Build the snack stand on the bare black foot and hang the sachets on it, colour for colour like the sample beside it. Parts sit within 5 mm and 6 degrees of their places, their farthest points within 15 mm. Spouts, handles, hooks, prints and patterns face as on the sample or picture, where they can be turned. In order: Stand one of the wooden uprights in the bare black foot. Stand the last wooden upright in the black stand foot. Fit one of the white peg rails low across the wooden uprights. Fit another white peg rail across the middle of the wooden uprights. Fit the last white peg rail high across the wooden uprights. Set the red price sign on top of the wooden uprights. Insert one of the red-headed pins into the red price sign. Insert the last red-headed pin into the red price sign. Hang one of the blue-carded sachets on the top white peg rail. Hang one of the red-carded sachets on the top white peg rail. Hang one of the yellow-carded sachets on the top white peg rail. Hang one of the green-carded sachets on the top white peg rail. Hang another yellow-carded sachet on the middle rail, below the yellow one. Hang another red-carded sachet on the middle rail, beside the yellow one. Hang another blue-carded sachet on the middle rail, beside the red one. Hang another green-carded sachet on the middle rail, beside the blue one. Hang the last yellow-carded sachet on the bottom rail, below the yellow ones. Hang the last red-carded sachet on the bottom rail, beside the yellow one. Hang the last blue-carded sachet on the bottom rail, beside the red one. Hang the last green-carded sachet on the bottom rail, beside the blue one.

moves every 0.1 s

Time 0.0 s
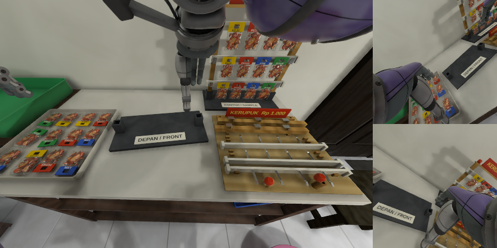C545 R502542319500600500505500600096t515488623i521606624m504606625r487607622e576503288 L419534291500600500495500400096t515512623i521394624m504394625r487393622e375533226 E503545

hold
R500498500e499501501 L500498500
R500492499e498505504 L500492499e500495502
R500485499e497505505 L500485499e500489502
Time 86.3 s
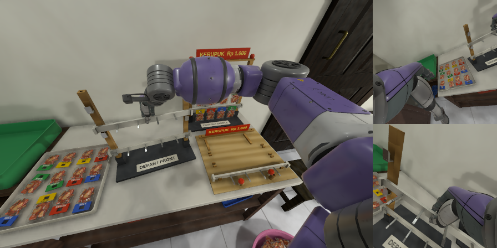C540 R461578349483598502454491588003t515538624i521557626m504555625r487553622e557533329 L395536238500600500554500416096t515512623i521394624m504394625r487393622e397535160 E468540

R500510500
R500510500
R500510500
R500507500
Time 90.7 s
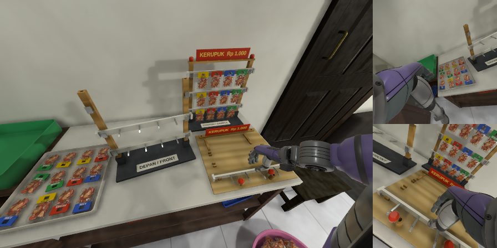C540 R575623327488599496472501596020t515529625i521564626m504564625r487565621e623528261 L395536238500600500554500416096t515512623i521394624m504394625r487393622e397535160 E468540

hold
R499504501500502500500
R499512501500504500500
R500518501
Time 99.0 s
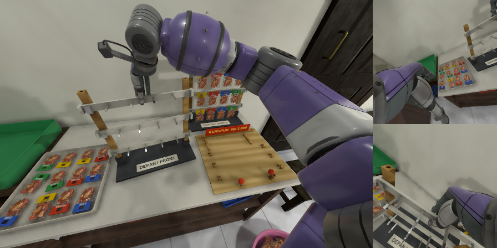C540 R460556350490599493458502591008t515532626i522555627m504554624r487552622e550527329 L395536238500600500554500416096t515512623i521394624m504394625r487393622e397535160 E468540

R500491500t500494499i500512500m500509501r500512499
R501480498t500495499i500508499r500511500
R509473490t500498500r501510500
R520472482t500502500i499500499r501503500e515485497 Le500499500
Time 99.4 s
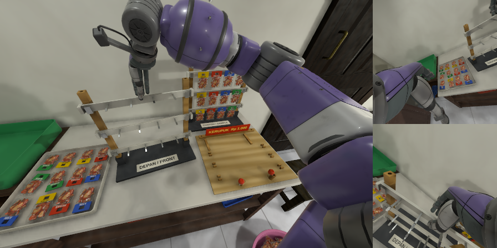C540 R462549348490599493458502591021t515527624i522564626m504563625r487563622e550524329 L395536238500600500554500416096t515512623i521394624m504394625r487393622e397535160 E468540

R535481482500501500500t500502500i499501499m500502500r500502500e530490495
R547490485r500501500e541498493
R553498488499501500500i500501500e548505490
R554503490499501500500e551505485
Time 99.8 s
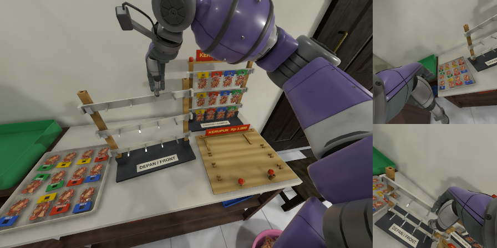C540 R480544341489599494459501591020t515529624i521565625m504565625r487565622e566523326 L395536238500600500554500416096t515512623i521394624m504394625r487393622e397535160 E468540

R553511493500502499500
R551515497
R549521502500501500500
R545527507499501500500
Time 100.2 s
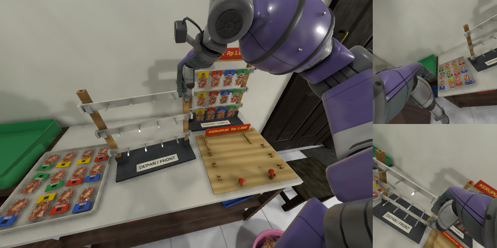C540 R501549340489599495461501592020t515529624i521565626m504565625r488565622e588527317 L395535237500600500554500416096t515512623i521394624m504394625r487393622e397534160 E468540

R543531512
R540533517500501499500
R537534521500502499500
R535535524500502500500
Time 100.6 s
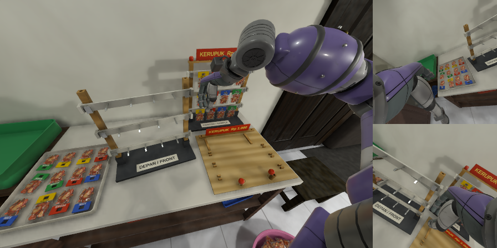C540 R519563347489599494463501593020t515529624i521565626m504565625r488565622e604532304 L395535238500600500554500416096t515512623i521394624m504394625r487393622e397534160 E468540

R532534527
R531534528
R529534529501501500500
R529534530
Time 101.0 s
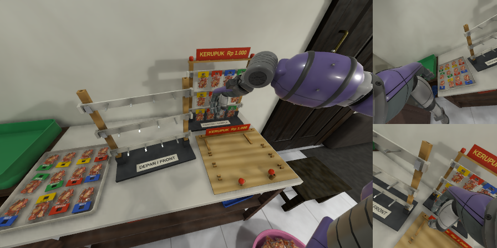C540 R532578359489599495464501593020t515529624i521565626m504565625r488565622e609533297 L395535238500600500554500416096t515512623i521394624m504394625r487393622e397534160 E468540

R529535530500501500500
R528534530500502500500
R528534530
R529535530
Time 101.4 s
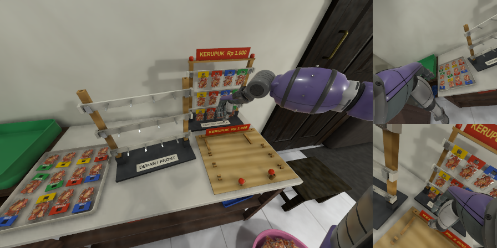C540 R544592372489599494465501594020t515529624i521565626m504565625r488565622e609534298 L395535238500600500554500416096t515512623i521394624m504394625r487393622e397534160 E468540

R529535530501501500500
R528535530
R528533529501501500500
R525530526e487507516
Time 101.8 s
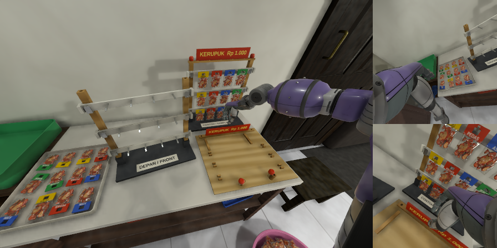C540 R556607385488599495466501594020t515529624i521565626m504565625r488565622e605538302 L395535237500600500554500416096t515512623i521394624m504394625r487393622e397534160 E468540

R519523520
R512514514
R507509506500501499500
hold
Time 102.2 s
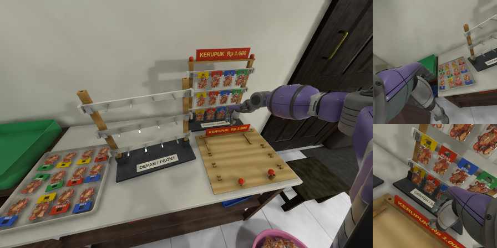C540 R562615391489599495467501594020t515529624i521565626m504565625r488565622e601540307 L395536238500600500554500416096t515512623i521394624m504394625r487393622e397535160 E468540

hold
hold
hold
R500507501500502500500
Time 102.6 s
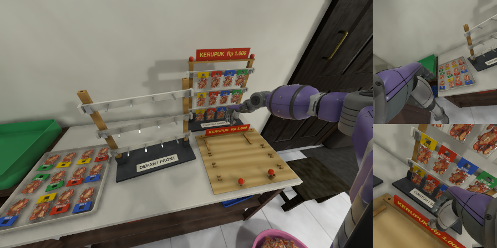C540 R562615392489599495467501594020t515529624i521565626m504565625r488565622e601540307 L395536238500600500554500416096t515512623i521394624m504394625r487393622e397535160 E468540

R500514501500504500500
R499521500500504500500
R499524500500504500500
R499522500500501500500
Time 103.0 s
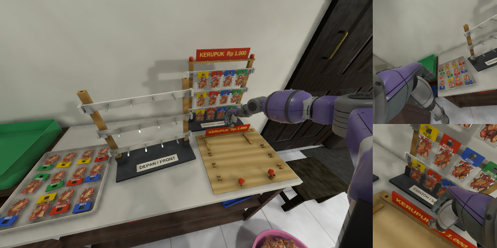C540 R562623392489599496472501596020t515529624i521565626m504565625r488565622e599543308 L395536238500600500554500416096t515512623i521394624m504394625r487393622e397535160 E468540

R501516500500497500500
R500511500501495500500
R500509501501496500500
R501505501
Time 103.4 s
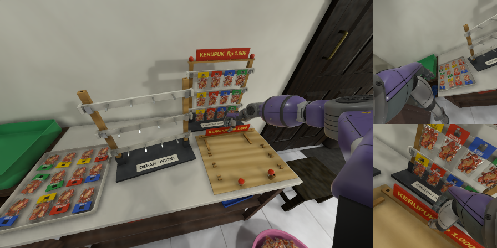C540 R562629392489599496468500595020t515529624i521565626m504565625r488565622e597546310 L395536238500600500554500416096t515512623i521394624m504394625r487393622e397535160 E468540

R500502500
hold
Rt500503500i500496500m500498500r500497500
Rt500505500i500494500m500496500r500494500
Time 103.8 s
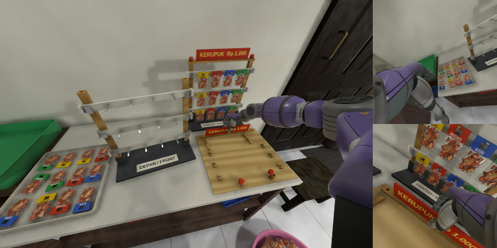C540 R562629392489599496467500595019t515530624i521564626m504564625r488564622e597546310 L395536238500600500554500416096t515512623i521394624m504394625r487393622e397535160 E468540

Rt500505500i500494500m500496500
Rt500505500i500494500m500496500r500494500
Rt500504500i500494500m500496500r500494500
Rt500505500i500493500m500496501r500494500
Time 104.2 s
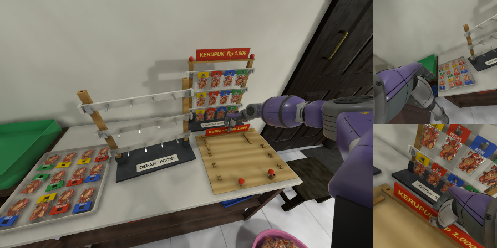C540 R562629392489599496467500595007t515535625i521556626m504559625r487557622e597546310 L395536238500600500554500416096t515512623i521394624m504394625r487393622e397535160 E468540

Rt500503500i500494499m500495500r500494500
Rt500500499i500498499m500495500
Rm500494500
Rt500506499i500495499m500500499r500496500
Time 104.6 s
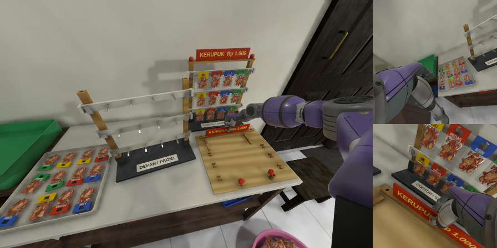C540 R562629392489599496467500595004t515535625i521555626m504553626r487551622e597546310 L395536238500600500554500416096t515512623i521394624m504394625r487393622e397535160 E468540

Rt500511498i499492498m500500499
Rt501516495i499490496m500499498
Rt501516495i499490496r501496498
hold
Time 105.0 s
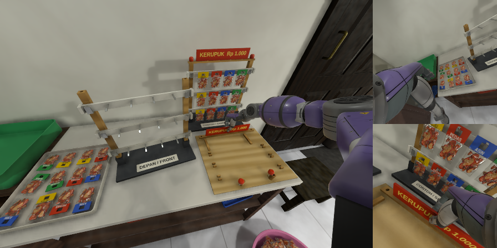C540 R562629392489599496467500595001t515537625i521554626m504553624r487550623e597546310 L395536238500600500554500416096t515512623i521394624m504394625r487393622e397535160 E468540

Ri499489496
hold
hold
R501490497
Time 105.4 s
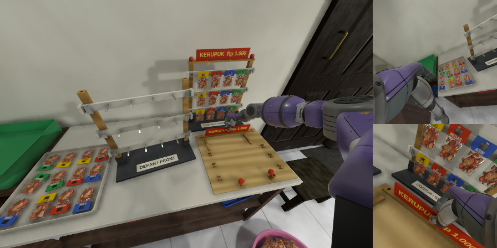C540 R562629392489599496467500595001t515537625i521554626m504553624r487549622e597546310 L395536238500600500554500416096t515512623i521394624m504394625r487393622e397535160 E468540

R500477495
R494464494
R486456494500499500500
R477453496
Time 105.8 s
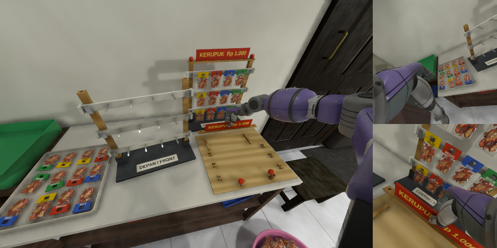C540 R559616390489599496467500594001t515537625i521554626m504553624r487549622e602540306 L395536238500600500554500416096t515512623i521394624m504394625r487393622e397535160 E468540

R470453498500499500500
R467455498499498500500
R466455498
R465454498500499501500
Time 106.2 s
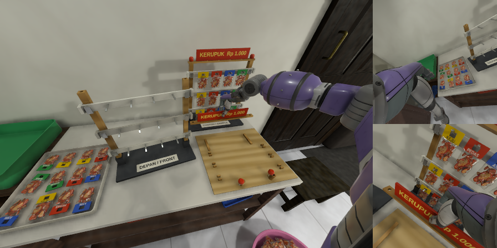C540 R546596388489599495465500594001t516537625i521554626m504553624r487549622e601537306 L395536238500600500554500416096t515512623i521394624m504394625r487393622e397535160 E468540

R465454497500499501500e491493510
R466456496500498500500e488492512
R465455496e486491513
R465456495500499500500e483490515
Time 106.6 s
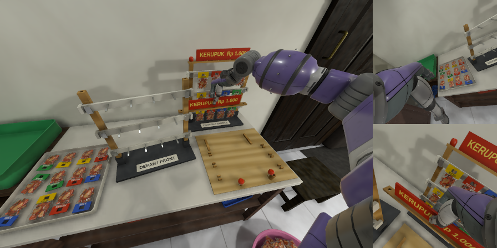C540 R531576387489599496464500593001t516537625i521554626m504553624r487549622e597534311 L395536238500600500554500416096t515512623i521394624m504394625r487393622e397535160 E468540

R465456494500498500500
R464456493
R464457492499498500500
R462457491
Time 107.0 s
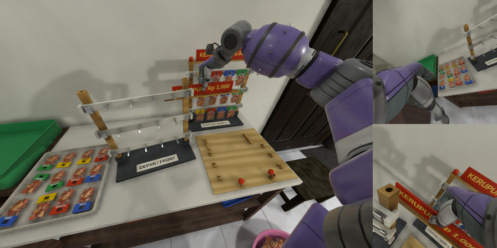C540 R516558384489599495461500592001t516537625i521554626m504553624r487549622e587530318 L395536238500600500554500416096t515512623i521394624m504394625r487393622e397535160 E468540

R462460491500498500500
R460461491e471481512
R459463490500498500500
R457465487500498500500
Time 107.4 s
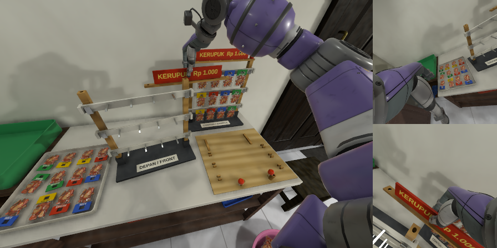C540 R499541379489599495459500591001t516537625i521554626m504553624r487549622e574522323 L395536238500600500554500416096t515512623i521394624m504394625r487393622e397535160 E468540

R456470484500498500500
R455475479500498500500
R456479474500497500500e469483503
R456484469500497500500e472485501
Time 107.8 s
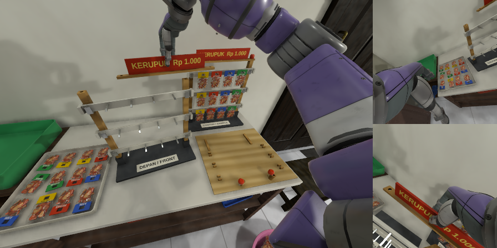C540 R480530370489599494456501590001t516537625i521554626m504553624r487549622e559515326 L395536238500600500554500416096t515512623i521394624m504394625r487393622e397535160 E468540

R457489465500497500500e473487500
R458494464500497501500t500514495
R463499468500498501500
R475506478500498500500
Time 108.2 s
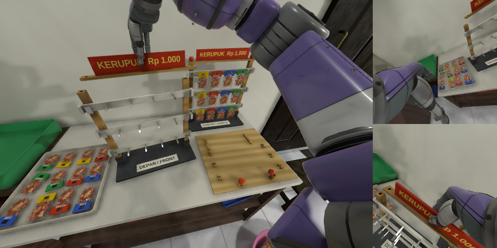C540 R463526355489599494453500588001t515537625i521554626m504553624r487549622e548510326 L395536238500600500554500416096t515512623i521394624m504394625r487393622e397535160 E468540

R487512488
R495509496
R499503499
hold
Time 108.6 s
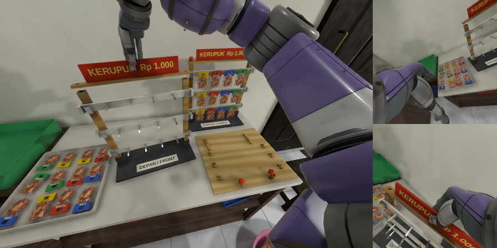C540 R459530352490599494452500587001t515537625i521554626m504553624r487549622e546511326 L395536238500600500554500416096t515512623i521394624m504394625r487393622e397535160 E468540

hold
R500504501501500501500
R500508501501500502500
R500509501
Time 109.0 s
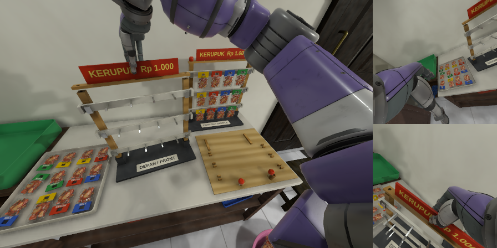C540 R459531352488599495452499587001t515537625i521554626m504553624r487549622e547513327 L395536238500600500554500416096t515512623i521394624m504394625r487393622e397535160 E468540

R500506500
R500505500501500500500
R500504500
R500502500500500500500
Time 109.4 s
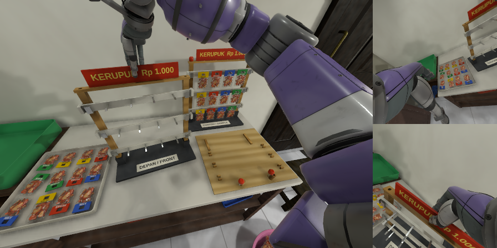C540 R459534352488599496452498587001t515537625i521554626m504553624r487549622e548514327 L395536238500600500554500416096t515512623i521394624m504394625r487393622e397535160 E468540

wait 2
R500501500t499507498i500494498m500499500r500498499
R500502500t500501500i500499500m500500501r500500501
Rt500499500i500501500m500501500r500501500
R500503500t500499500i500502500m500502500r500502500
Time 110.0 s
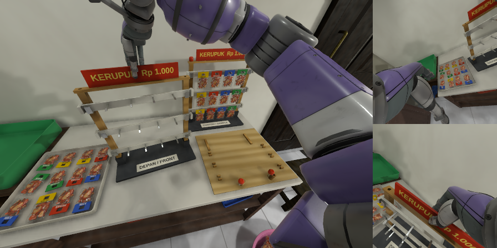C540 R459534352488599495452498587004t515535625i521555627m504553624r487550623e548514327 L395536238500600500554500416096t515512623i521394624m504394625r487393622e397535160 E468540

Rt500498499i500502499m500503499r500503499
R500500500t500498500i500503500m500504500r500503500
R500490500t500493499i500510499m500509500r500512500
R501478499t500499500i500504500m500503501r500507500e498486496
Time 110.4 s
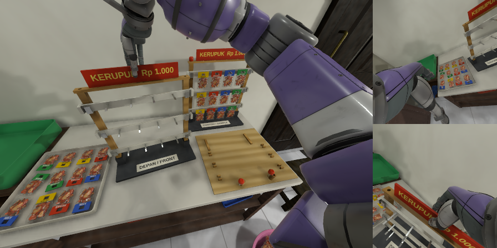C540 R459532352488599495451498587014t515531625i521561626m504560624r487557622e547514327 L395536238500600500554500416096t515512623i521394624m504394625r487393622e397535160 E468540

R508468495500498500500t500495500i500507499m500507501r500512500
R516464489501495500500t500492500i500508500m500510501r500511499
R529474481502491500500t500492500r500508499
R539492474502489499500t500495500i500505500r500506500
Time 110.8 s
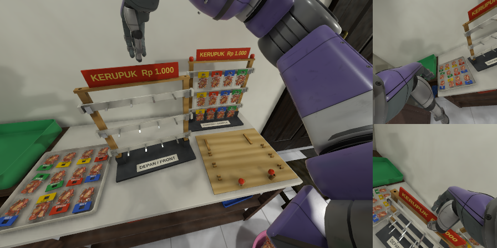C540 R468520347488599496444496583031t515524625i521569626m504570625r487569621e552508325 L395536238500600500554500416096t515512623i521394624m504394625r487393622e397535160 E468540

R544509473502488498500
R543522475501488498500
R541532480501488499500e550523490
R539537485501489499500e552523485
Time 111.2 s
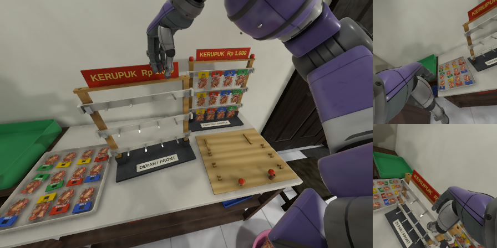C540 R486530337490599498430495572032t515523625i521570625m504571625r487571622e573516323 L395536238500600500554500416096t515512623i521394624m504394625r487393622e397535160 E468540

R537539488500490499500
R537540489500490499500
R536541489501490499500
R536541489501491499500
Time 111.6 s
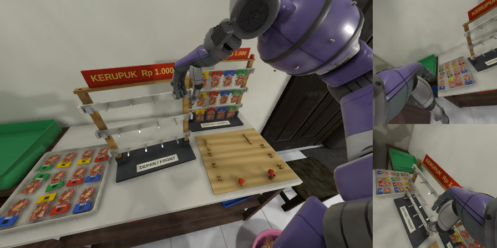C540 R502547333492600498421494561032t515523625i521570625m504571625r487571622e593527313 L395536238500600500554500416096t515512623i521394624m504394625r487393622e397535160 E468540

R535540490501492499500
R536541491501492499500
R535541491501492499500
R535543490501492499500
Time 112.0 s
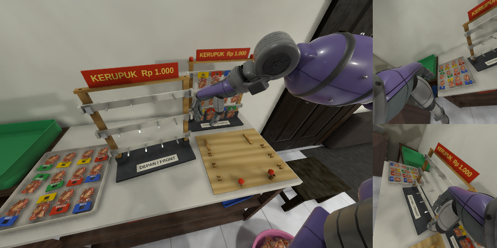C540 R517565329493600499414494551032t515523625i521570625m504571625r487571622e610532297 L395536238500600500554500416096t515512623i521394624m504394625r487393622e397535160 E468540

R535542490501493499500e526506457
R534541490500493499500
R533541489501493500500
R533542487501494499500
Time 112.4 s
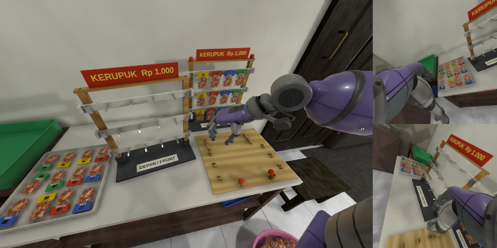C540 R532583324493600500409494542032t515523625i521570625m504571625r487571622e619533279 L395536238500600500554500416096t515512623i521394624m504394625r487393622e397535160 E468540

R533543485501494499500
R532541485501494499500e507499470
R531541485501494499500e505502474
R531542484501494499500
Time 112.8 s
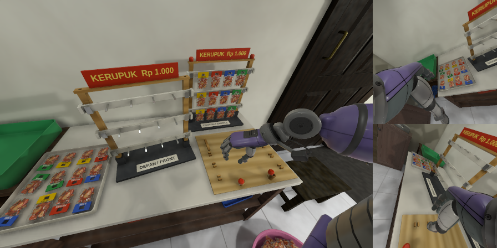C540 R545601318494600501406494533032t515523625i521570625m504571625r487571622e623532265 L395536238500600500554500416096t515512623i521394624m504394625r487393622e397535160 E468540

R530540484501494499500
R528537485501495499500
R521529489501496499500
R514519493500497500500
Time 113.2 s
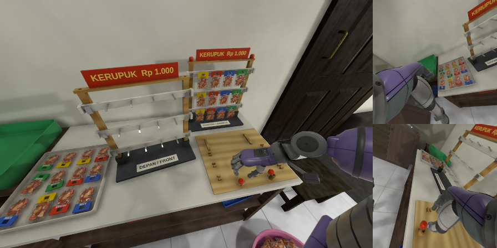C540 R556615312495600502404495527032t515523625i521570625m504571625r487571622e624533258 L395536238500600500554500416096t515512623i521394624m504394625r487393622e397535160 E468540

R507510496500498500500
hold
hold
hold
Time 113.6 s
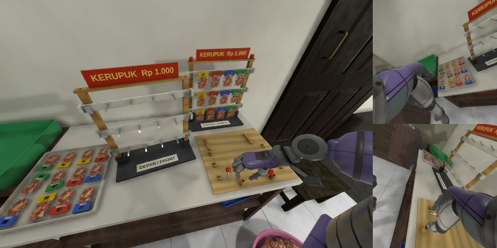C540 R557617312495600502404495526032t515523625i521570625m504571625r487571622e624534258 L395536238500600500554500416096t515512623i521394624m504394625r487393622e397535160 E468540

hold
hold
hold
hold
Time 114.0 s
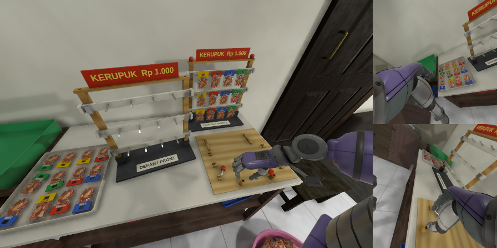C540 R557617312495600501404495526032t515523625i521570625m504571625r487571622e624534258 L395536238500600500554500416096t515512623i521394624m504394625r487393622e397535160 E468540

hold
R496501507500502499500t500501500m500499500r500499500
R491503514499504499500e498502519
R485505523499506498500e496501531
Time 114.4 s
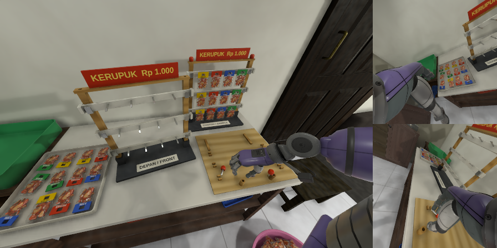C540 R555618315496600501405496530031t515524625i521570625m504570625r487570622e624534262 L395536238500600500554500416096t515512623i521394624m504394625r487393622e397535160 E468540

R481506529499507498500e493501539
R477506531499508498500e490501543
R479505529500508498500e489503537
R484504521500506498500e492504526
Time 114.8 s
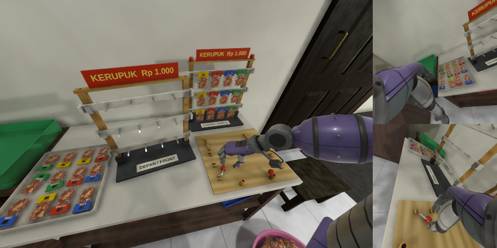C540 R546620328499600500408500540031t515524625i521570625m504570625r487570622e619535279 L395536238500600500554500416096t515512623i521394624m504394625r487393622e397535160 E468540

R490503514500504499500
R496501507
R499500502
hold
hold
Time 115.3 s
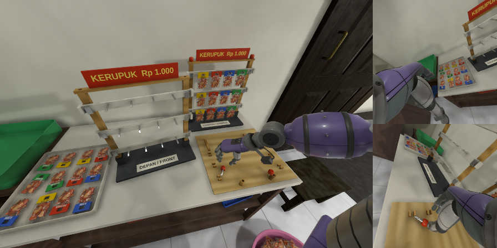C540 R544621330500600500409500542031t515524625i521570625m504570625r487570622e617536283 L395536238500600500554500416096t515512623i521394624m504394625r487393622e397535160 E468540

R501510499500502500500
R501521499500503500500
R501526499500503500500
R501523499
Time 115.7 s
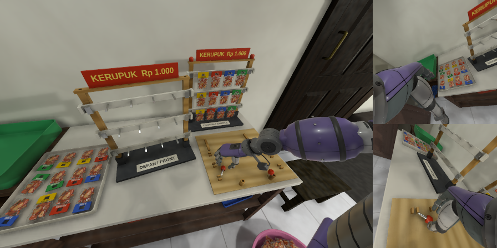C540 R544629330500600500411500546031t515524625i521570625m504570625r487570622e616537286 L395536238500600500554500416096t515512623i521394624m504394625r487393622e397535160 E468540

R500520499
R500516500
R500509500
hold
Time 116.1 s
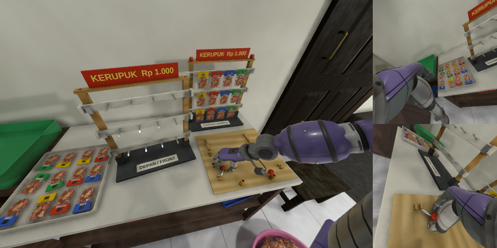C540 R544634330500600500411500546031t515524625i521570625m504570625r487570622e613538291 L395536238500600500554500416096t515512623i521394624m504394625r487393622e397535160 E468540

hold
Rt500504500i500497500m500497500r500497500
Rt500506500i500495500m500495500r500494500
Ri500495500m500495500
Rt500505500i500494500m500495500r500494500
Rt500505500i500494500m500495500r500494500
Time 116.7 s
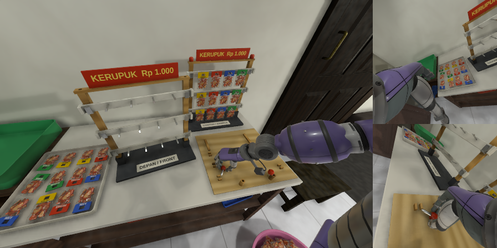C540 R544634330500600500411500546020t515530625i521565626m504564625r487564622e613538291 L395536238500600500554500416096t515512623i521394624m504394625r487393622e397535160 E468540

Rt500503500i500494500m500495500r500494500
Rt500504498i500497499m500499499
Rt501513496i500494498m501498499
R501501500t502520493i499491496m501496498
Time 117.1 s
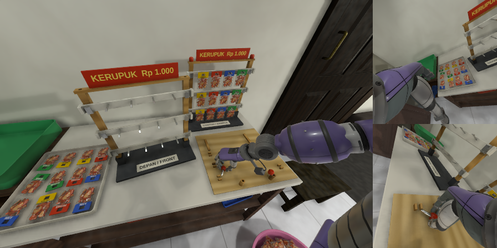C540 R544634330500600500411500546017t515530624i521563626m504563625r487558622e614538291 L395536238500600500554500416096t515512623i521394624m504394625r487393622e397535160 E468540

Rt502521493i499489496m501495498
Ri499487496m500493497r500499500
hold
hold
